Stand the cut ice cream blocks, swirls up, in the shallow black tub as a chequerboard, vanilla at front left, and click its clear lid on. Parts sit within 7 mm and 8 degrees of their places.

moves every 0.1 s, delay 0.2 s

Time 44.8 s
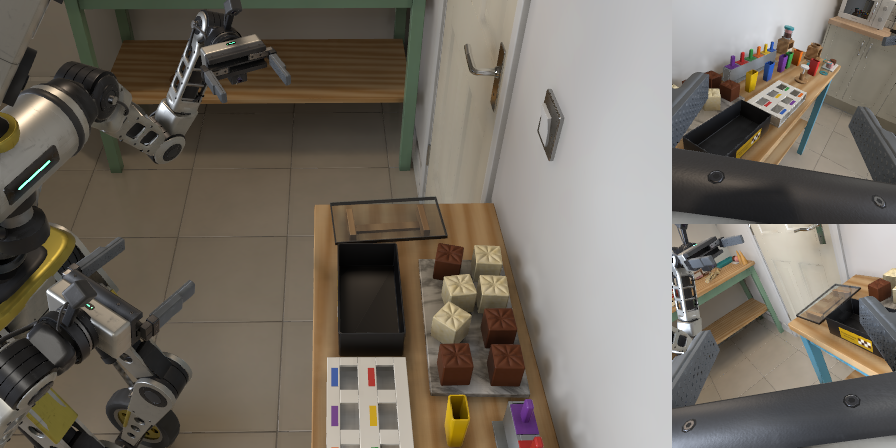C543 R436672410552509585584514447110e361723359 L461670514545507411411501455110e402729559

hold
B500500502
B500500508
B500500517
B500500526
L500500501 B500500534
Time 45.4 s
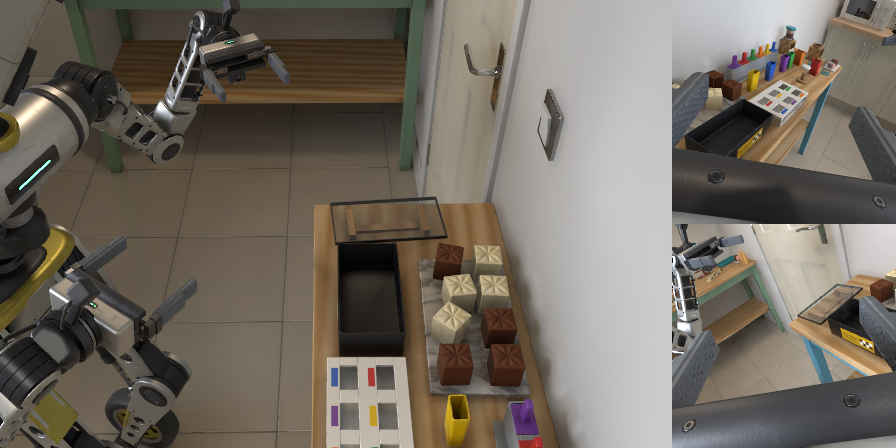C543 R437672412550509586585514449110e364723359 L460670517547507412412501453110e399729560

R500500501 B500500542
B500500549
B500500555
L499500500 B500500561
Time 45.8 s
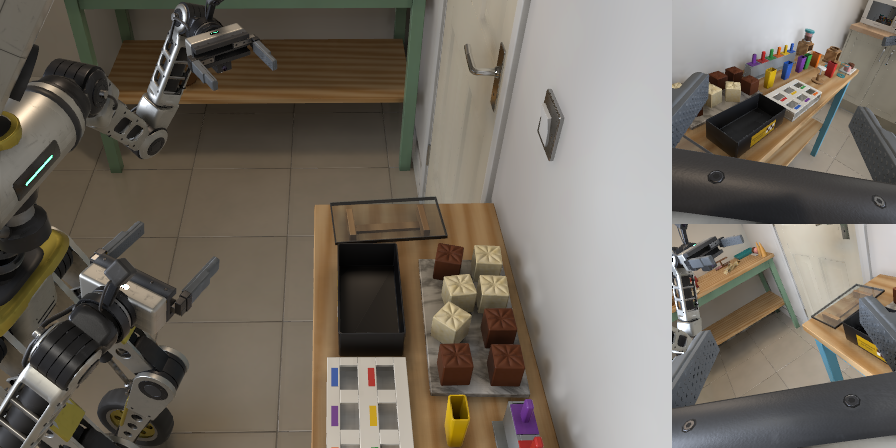C543 R443672423539509592591514460110e378723361 L453670530558507418418501442110e388729565

B500500566
B500500571
R501500500 B500500575
L500500501 B500500578
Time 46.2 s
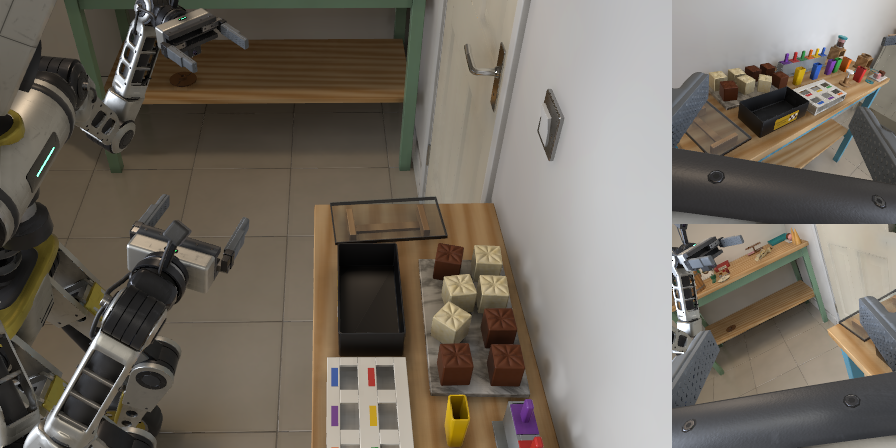C543 R450672442520509598597514479110e398723368 L438670548573507432431501427110e367730569

B500500580
B500500581
R499500500 B500500581
B500500580
